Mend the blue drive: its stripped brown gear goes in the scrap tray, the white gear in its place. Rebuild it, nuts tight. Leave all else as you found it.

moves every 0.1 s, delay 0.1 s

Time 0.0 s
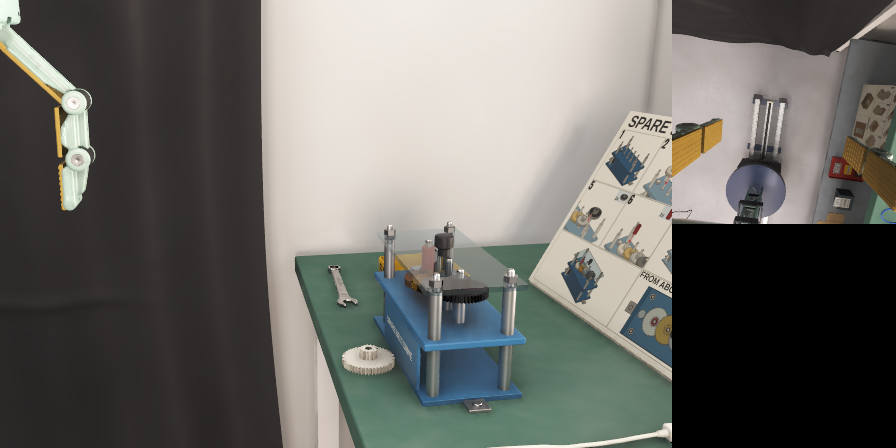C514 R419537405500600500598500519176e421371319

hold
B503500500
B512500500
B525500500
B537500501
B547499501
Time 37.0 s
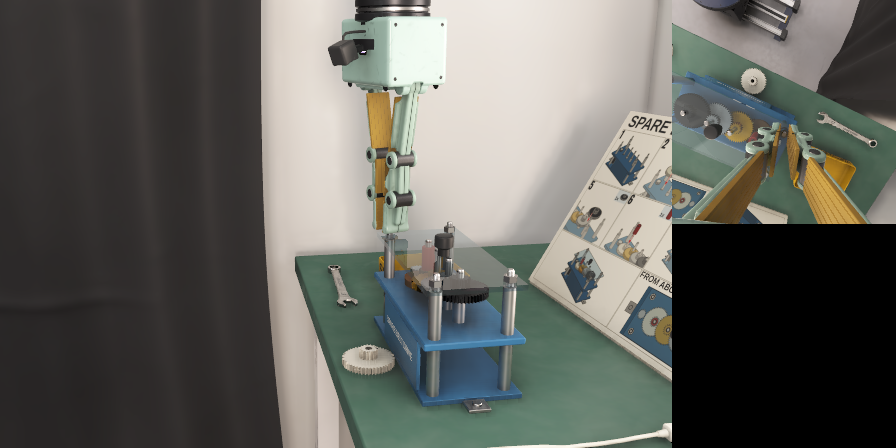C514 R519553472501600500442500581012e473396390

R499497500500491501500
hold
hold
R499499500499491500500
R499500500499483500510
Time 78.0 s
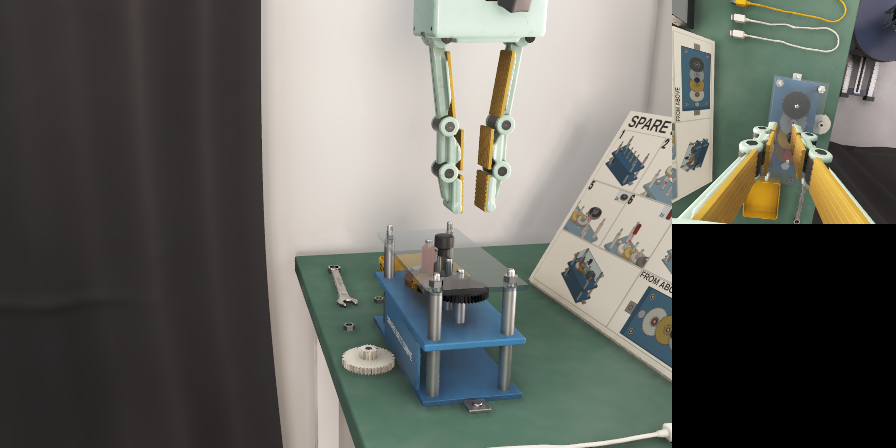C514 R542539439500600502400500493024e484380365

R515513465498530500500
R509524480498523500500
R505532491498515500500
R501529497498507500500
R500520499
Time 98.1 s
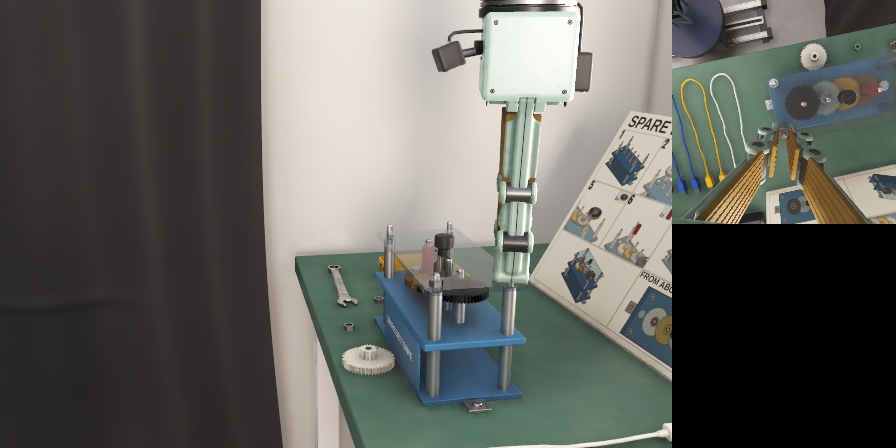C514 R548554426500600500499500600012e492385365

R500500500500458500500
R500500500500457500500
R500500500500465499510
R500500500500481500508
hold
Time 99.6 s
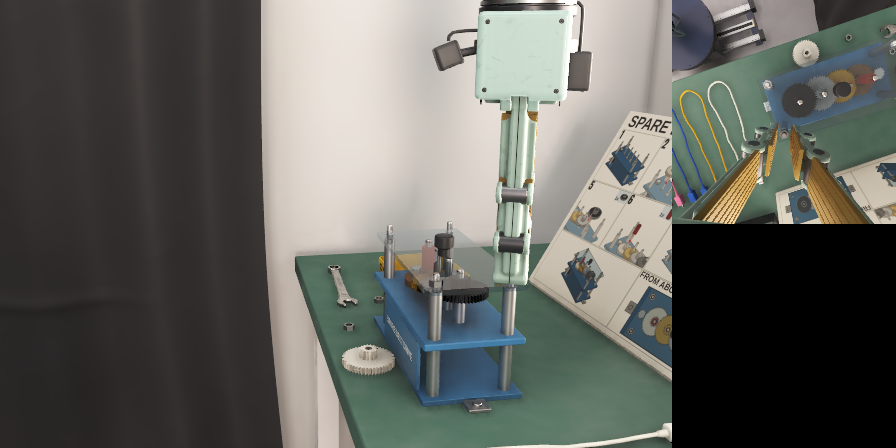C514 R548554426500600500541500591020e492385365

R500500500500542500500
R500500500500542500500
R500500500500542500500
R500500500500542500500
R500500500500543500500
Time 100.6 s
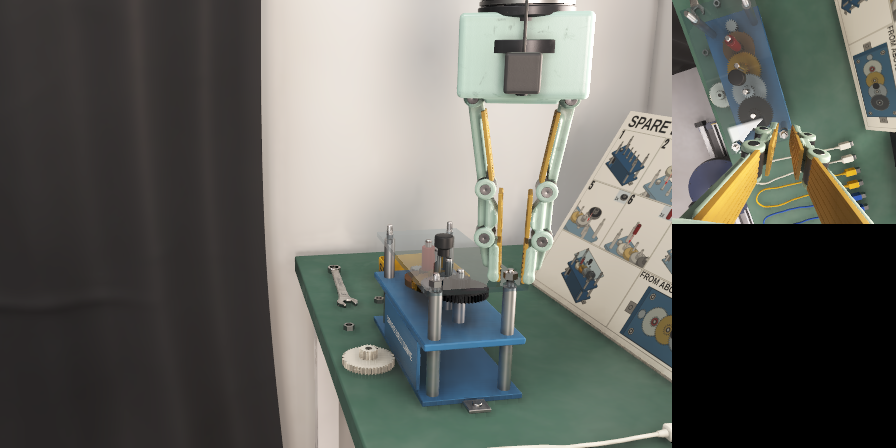C514 R548553426500600500592500462020e491385365

R500500500500542500500
R500500500500542500500
R500500500500542500500
R500500500500542500500
R500500500500543500500
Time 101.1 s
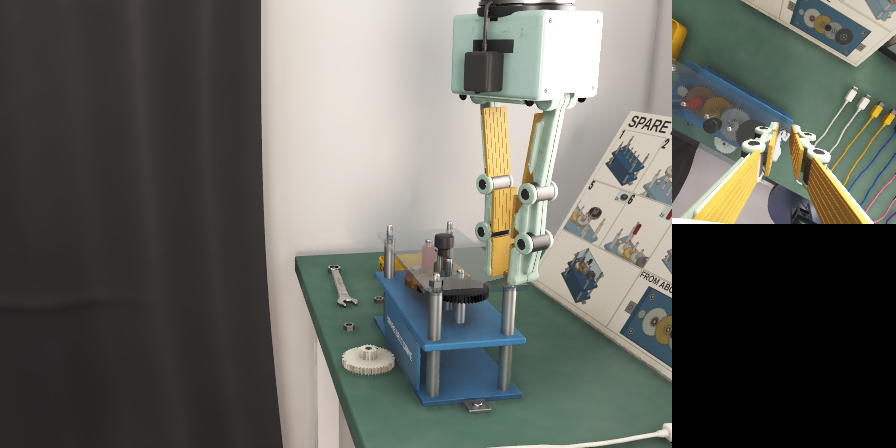C514 R548553426500600500540500408020e491385365

R500500500500542500500
R500500500500542500500
R500500500500542500500
R500500500501538500480
R500500500501524500500
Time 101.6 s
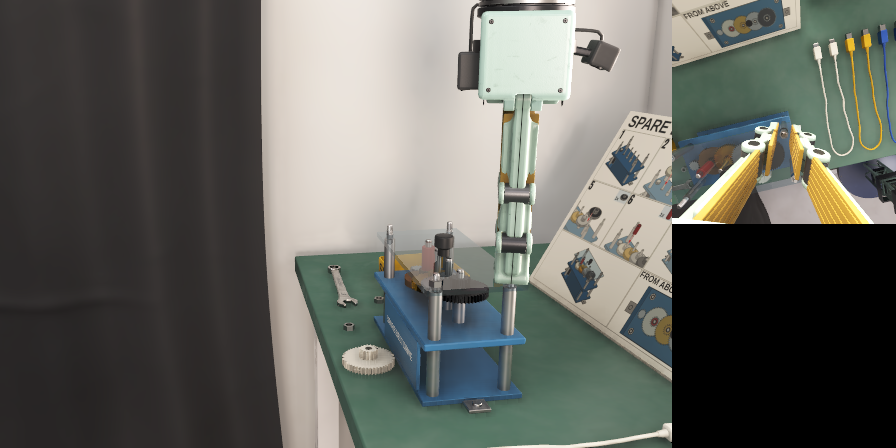C514 R548553426500600500467500405020e491385365

hold
hold
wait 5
R500501500
hold
hold
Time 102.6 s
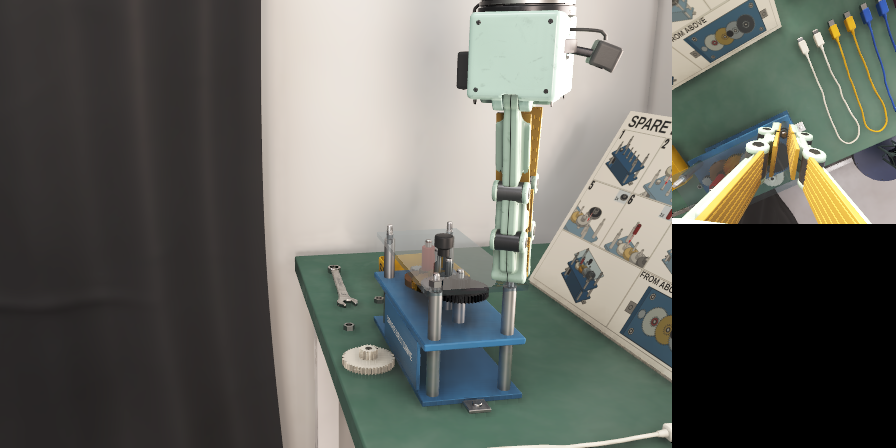C514 R548553426500600500460500408012e491385365

R500501500500483500500
R500501500500466500500
R500501500499458500500
R500501500499458500500
R500501500500458500500
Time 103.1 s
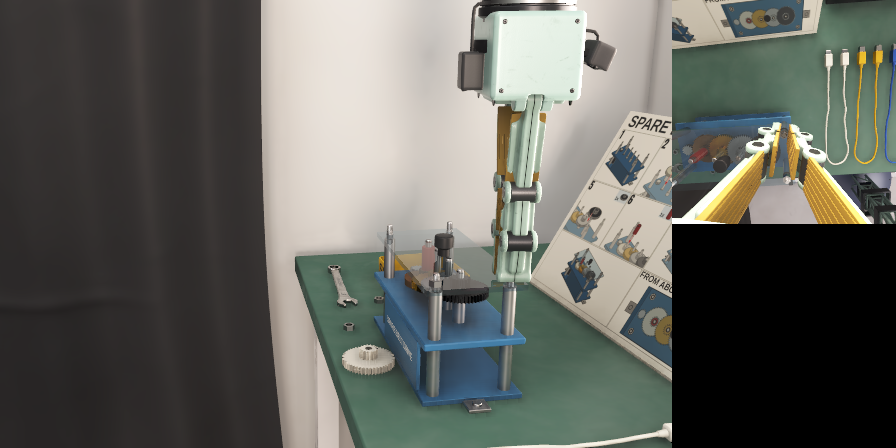C514 R548553426500600500513500401012e492385365

R500501500500458500500
R500501500500457500500
R500501500499457500500
R500501500500458500500
R500501500500458500500
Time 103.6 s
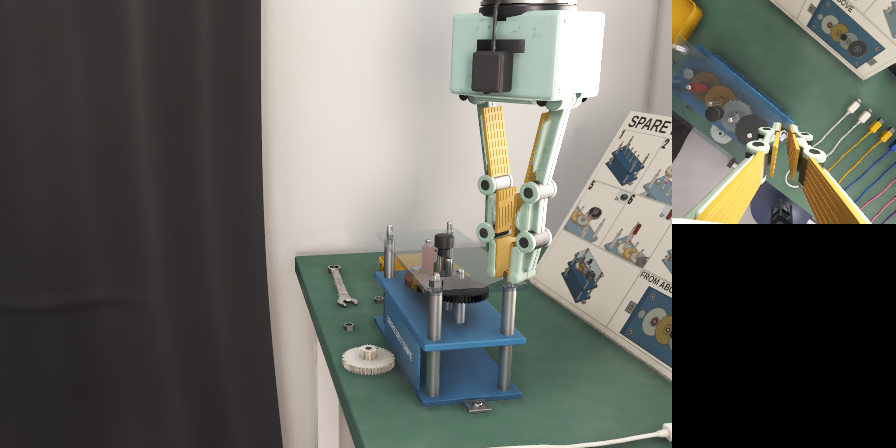C514 R548553426500600500578500437012e492385365

R500501500500458500500
R500501500500458500500
R500501500500458500500
R500501500500458500500
R500501500500458499500
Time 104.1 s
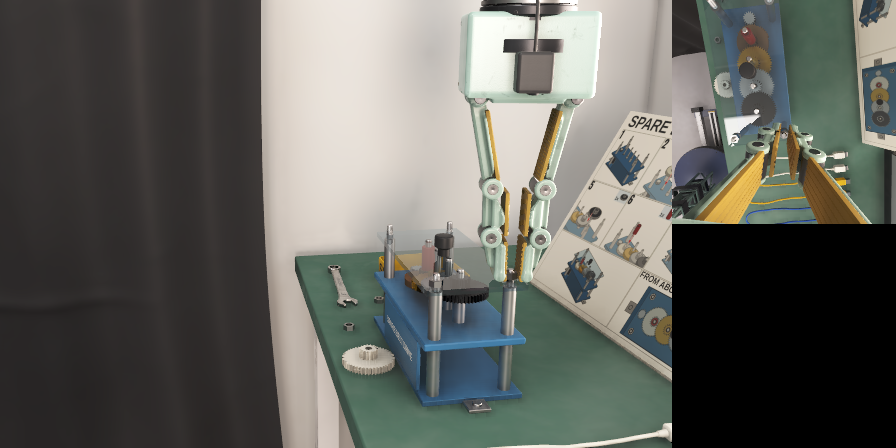C514 R548553426500600500600500508012e492385365

R500501500500458499500
R500501500500458500500
R500501500499458500500
R500500500500458500500
R500499500500458500500
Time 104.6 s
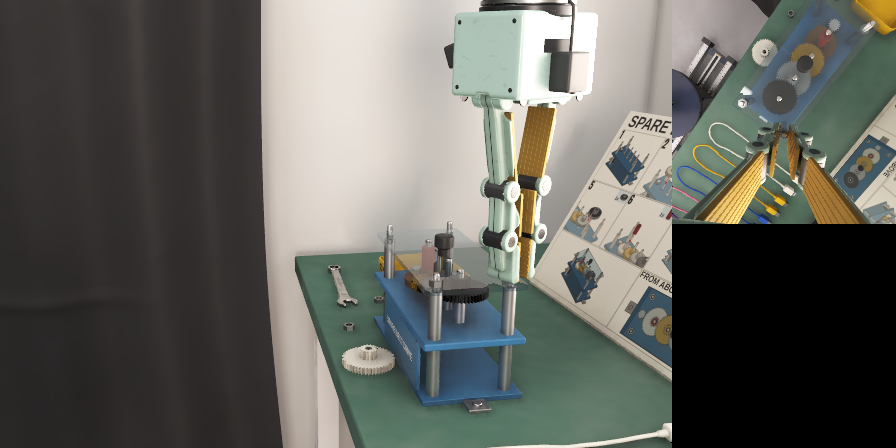C514 R548553426500600500566500575012e491385365

R501498500500461500500
R500498500500475500500
R500499500500490500500
hold
hold
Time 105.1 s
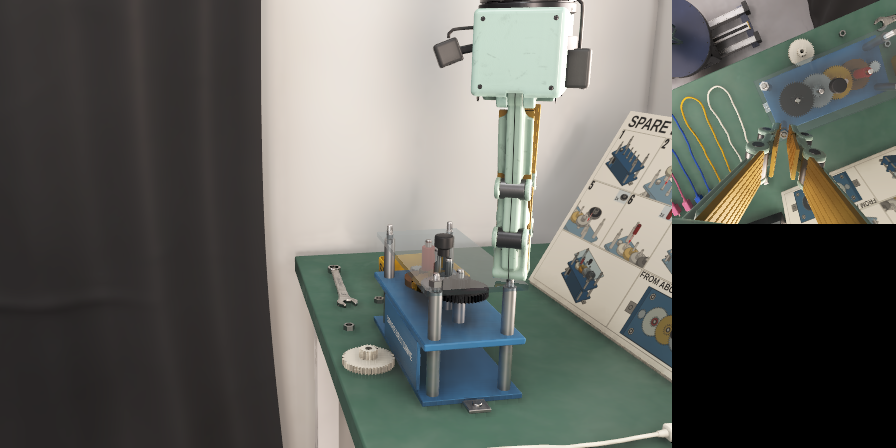C514 R548553426500600500534500594012e491385365

R500493500500501500500
R500485499500503500500
R498480496500511500500
R496482492500520500500
R492490484500527500500
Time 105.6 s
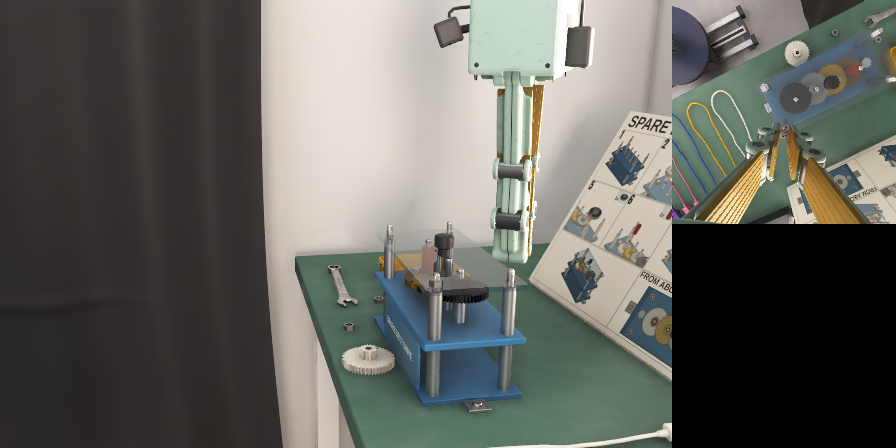C514 R547546425500600501548499588012e489380361

R489501476499531500500
R486518470499533501500
R485531467499534501500
R487542472499533501500
R490546479499532500500
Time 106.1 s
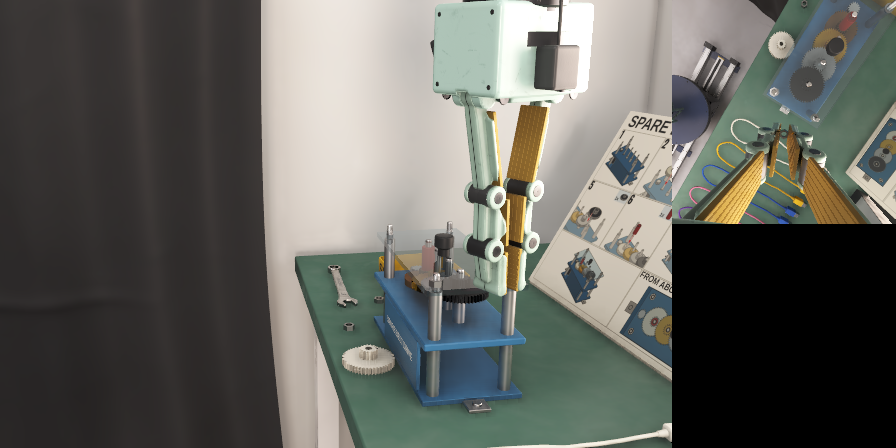C514 R541556410500600500588500547012e490379358

R495548488499527500500
R497547494500520500500
R499545498500511500500
R500542500
R500531500
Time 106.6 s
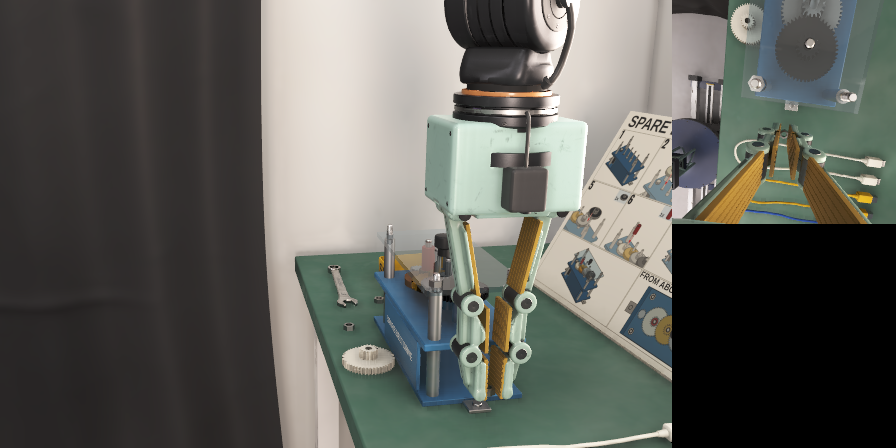C514 R539580407499600499598501518012e500393367

R499520500
R499510500
R500506500501500499512
hold
hold
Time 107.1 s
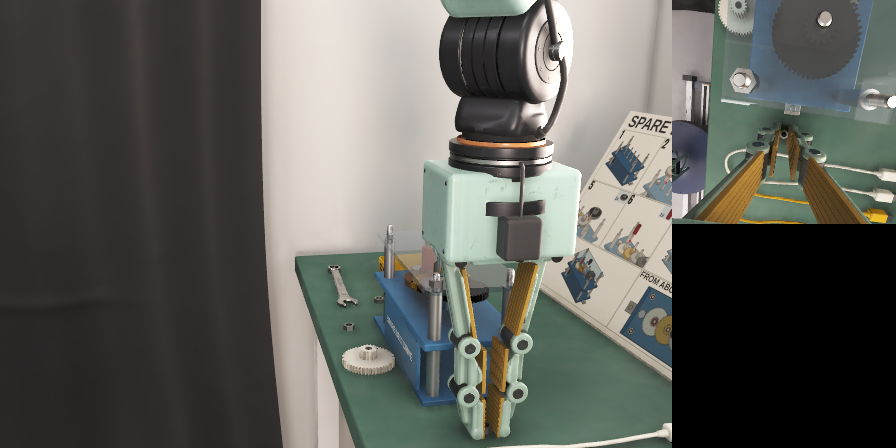C514 R539586407500600500598500518012e502396369

R500501500
hold
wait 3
R500493500500501500500
R500483500500504500500
R500468500500516500500
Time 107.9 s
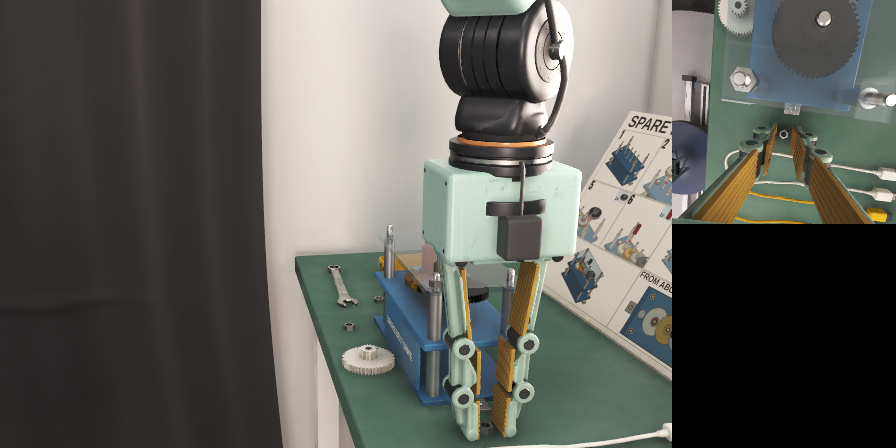C514 R539585407500600500599500517024e500394368

R500459500500529500500
R500454500500538501500
R500453500500541501500
R500453501499542501500
R499454501499542501500
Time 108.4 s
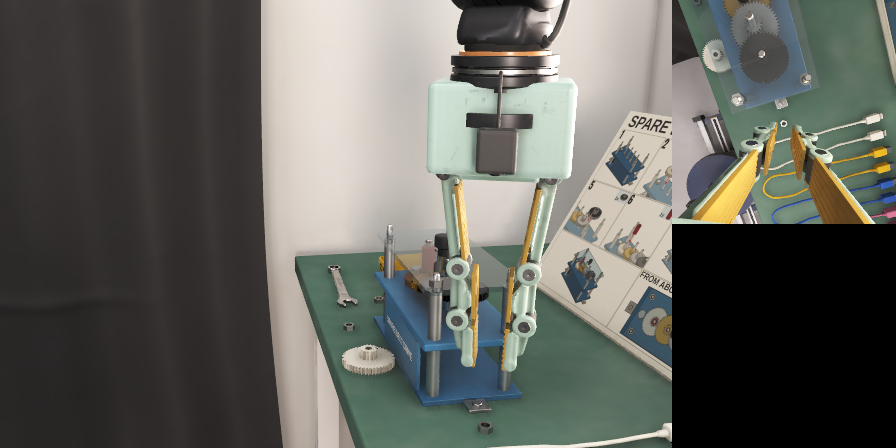C514 R539563407501600501592500460024e491379358

R499459502499542501500
R498464503499542501500
R497475505499542501500
R496488507500542501500
R495497508500542500500
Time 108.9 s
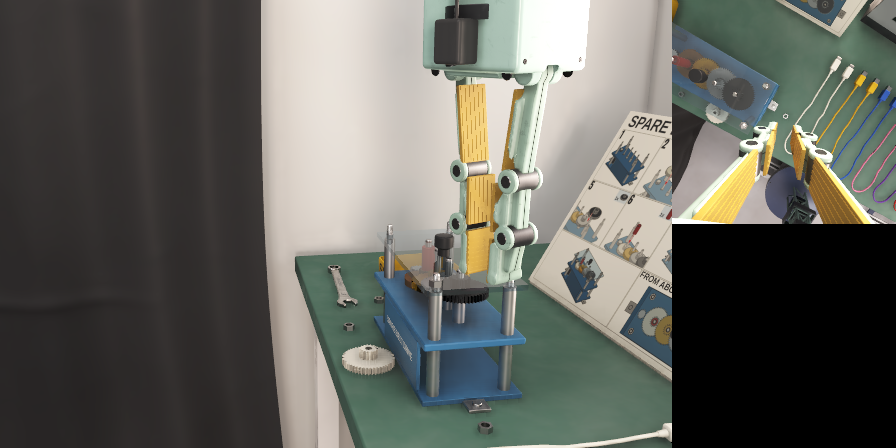C514 R538545408500600500540500408024e484372353

R494500509500540500500
R492500510500540500500
R492501512500540501500
R491500513500540501500
R491500513500539500500
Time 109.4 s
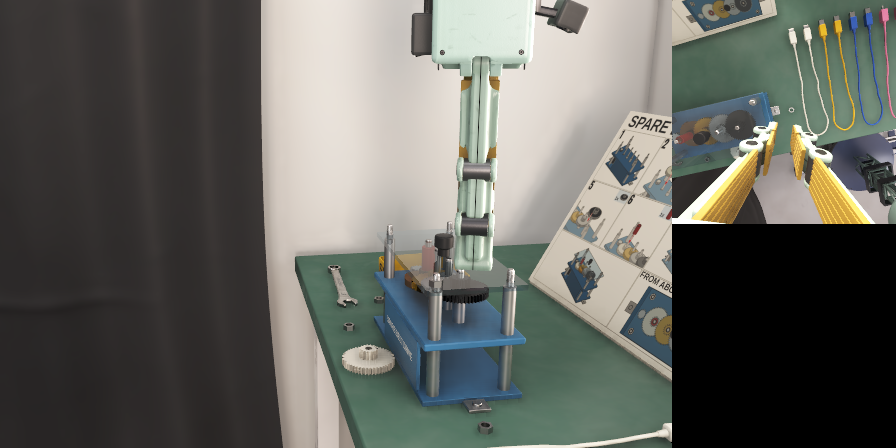C514 R534545414500600500467500405024e481372356

R491500513501539500500
R492500512501540500500
R494500510501540500500
R494500509500540500500
R494500508500541500500
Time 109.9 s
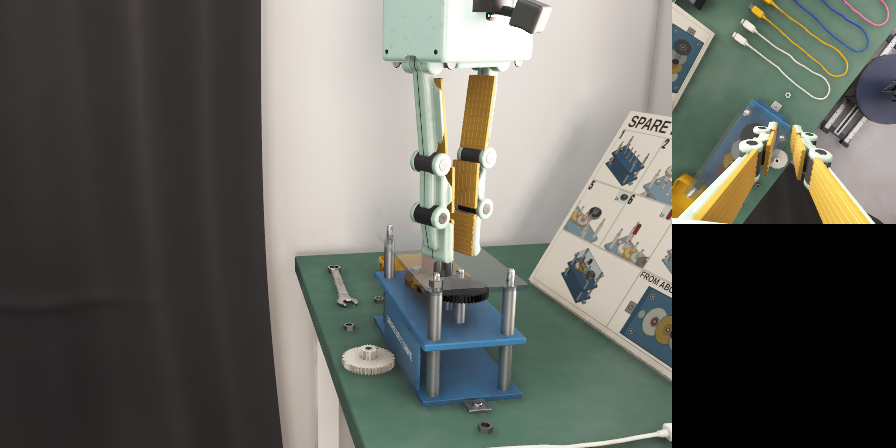C514 R530545419500600500413500450024e479373359

R495500507500542500500
R496501505501541500500
R498507503501538500500
R499517502501533500500
R499522501500523500500
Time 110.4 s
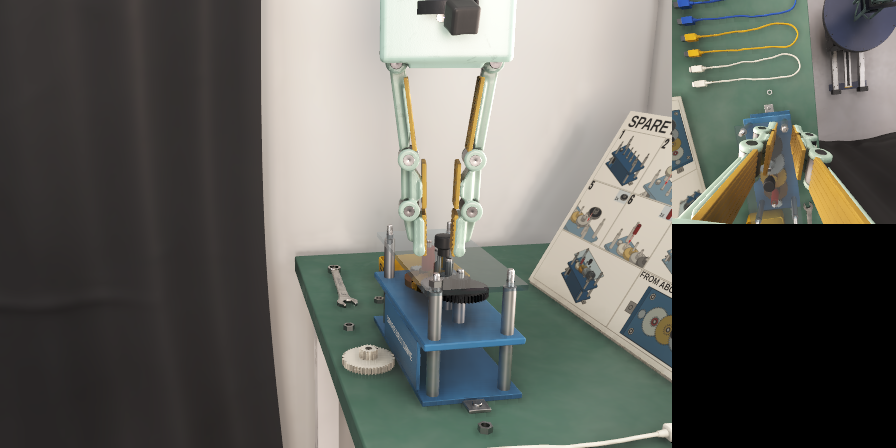C514 R528547422500600500402500520024e479375362

R499520500500510500500
R500512500
R501508500501499500476
R500504500
R500501500500500500500
